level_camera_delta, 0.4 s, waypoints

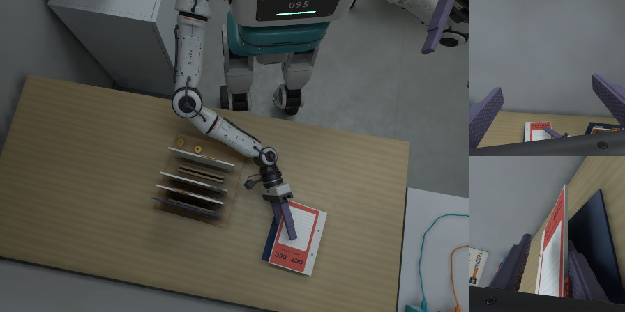R 172 1040 -57, 29 20 -94, -31 95 10, 45. L 439 587 299, -41 7 -91, -86 -37 36, 128. Base. Camera 1106, 0 98 19, 100 0 0

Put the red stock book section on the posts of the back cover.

R499499499499500500546 L500500500 B500500500
